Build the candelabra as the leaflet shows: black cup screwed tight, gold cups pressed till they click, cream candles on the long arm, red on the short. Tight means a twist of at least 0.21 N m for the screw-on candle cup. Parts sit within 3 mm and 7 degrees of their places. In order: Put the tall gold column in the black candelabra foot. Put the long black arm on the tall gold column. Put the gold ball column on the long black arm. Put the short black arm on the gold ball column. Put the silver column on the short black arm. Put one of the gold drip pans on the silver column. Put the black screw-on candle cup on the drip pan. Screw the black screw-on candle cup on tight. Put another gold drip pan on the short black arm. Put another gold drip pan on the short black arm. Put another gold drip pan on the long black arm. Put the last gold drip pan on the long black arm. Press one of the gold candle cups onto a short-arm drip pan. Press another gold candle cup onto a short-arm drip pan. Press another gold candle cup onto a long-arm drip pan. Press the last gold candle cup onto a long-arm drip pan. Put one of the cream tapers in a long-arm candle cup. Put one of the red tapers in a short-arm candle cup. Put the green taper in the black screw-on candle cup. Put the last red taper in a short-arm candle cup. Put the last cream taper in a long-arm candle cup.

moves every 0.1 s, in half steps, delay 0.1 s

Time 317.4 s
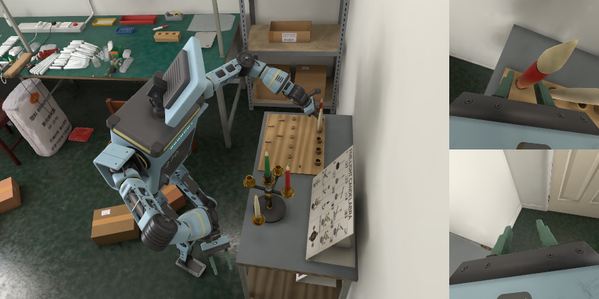C547 R458847400526553420405501470050e414762398 L591847610565576494492499400040e491770637

hold
hold
hold
L500494498498500500493
L500482498498500500504
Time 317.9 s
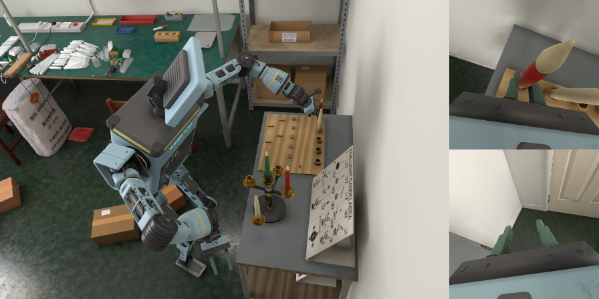C547 R458847400526553420405501470050e414762398 L591847610565576494492499400019e491770637

L500468500500500500500
L500456502
L498454498
L496460497
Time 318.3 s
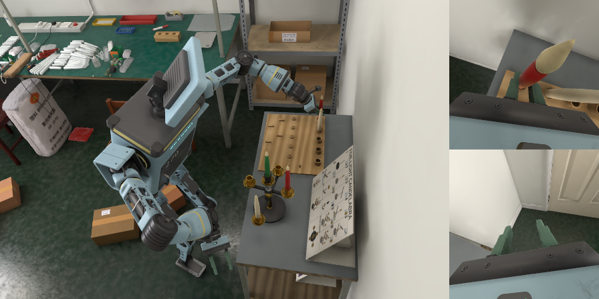C547 R458847400526553420405501470050e414762398 L591841609565576494492499400018e489769639

L489458492
L476446485500502500500
L457438472
L441438456500504500500
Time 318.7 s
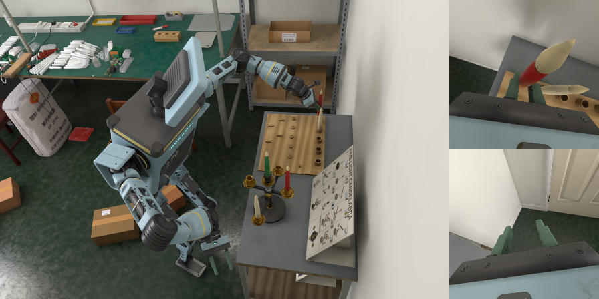C547 R458847400526553420405501470050e414762398 L588831608565576493491499400018e485767642

L435446443500504500500
L432456434500504500500
L433464426500504500500
L436470421500506502500
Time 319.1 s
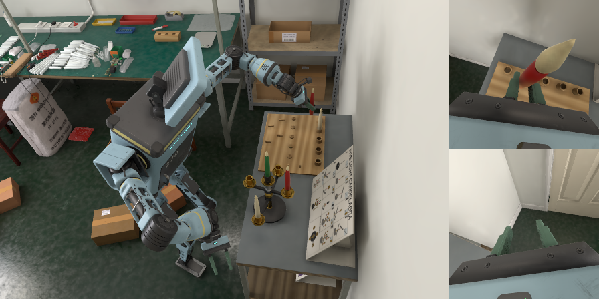C547 R458847400526553420405501470050e414762398 L576820598565576492489499401018e478766648

L439476417500506502500
L439480415500506500500
L441480413500506500500
L441480413500506500500
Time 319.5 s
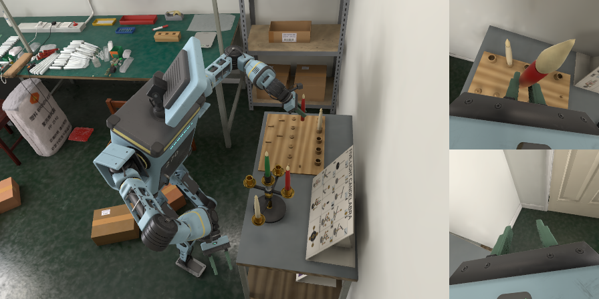C547 R458847400526553420405501470050e414762398 L560813579564576489484499401018e480765647

L441482413498506502500e538490471
L441482413500506502500e543486464
L441480413500506500500e549482454
L441484415500506500500
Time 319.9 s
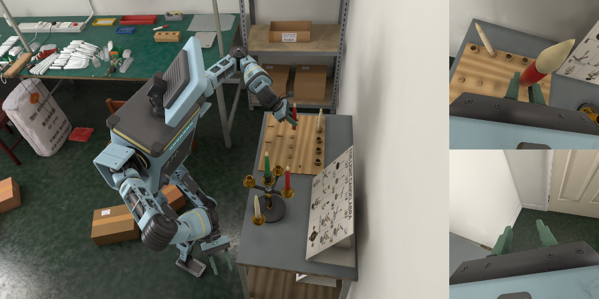C547 R458847400526553420405501470050e414762398 L548809560563576486480499402018e487763641

L441480415500506500500
L441482415500506502500
L441482415500506500500
L439480415500506500500
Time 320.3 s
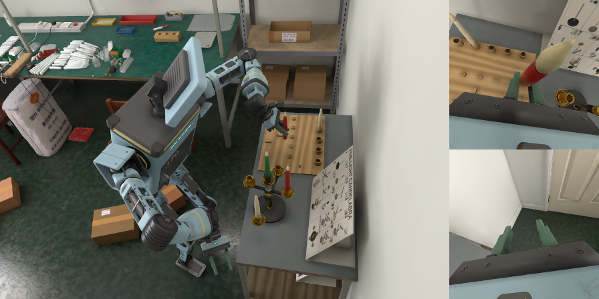C547 R458847400526553420405501470050e414762398 L534805542562576484476499403018e499760628

L439480415500506500500e547474406
L439480415500506500500e542470401
L439480417500506500500e534472396
L439482417
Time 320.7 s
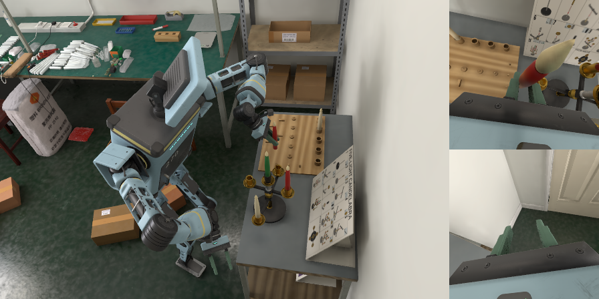C547 R458847400526553420405501470050e414762398 L521801524562576482472500404018e509755608

L441482415500504500500
L439482415500506502500
L439482417500506502500
L439482417498504500500
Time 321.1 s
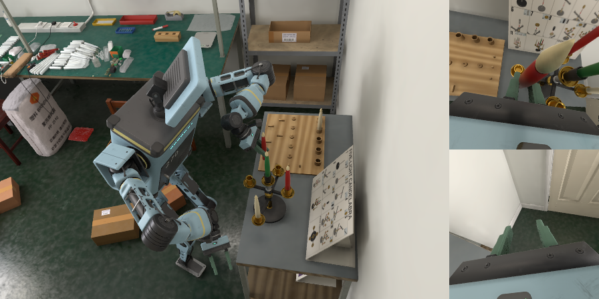C547 R458847399526553420405501470050e414762398 L508797506561577480469500405018e513750583

L442486419498504500500e482470395
L447490428500504500500e476454412
L459494446e474466428
L472500466
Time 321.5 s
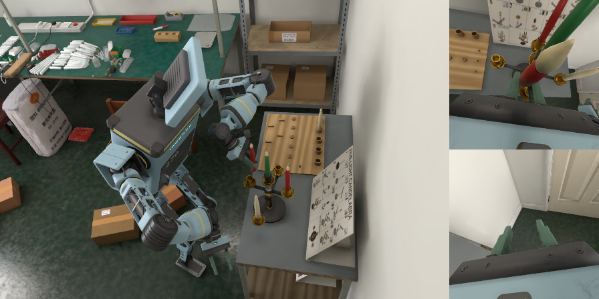C547 R458847399526553420405501470050e414762398 L497794490560577478466500406018e510744561

L486510482
L497516494
L500516498
L500510500
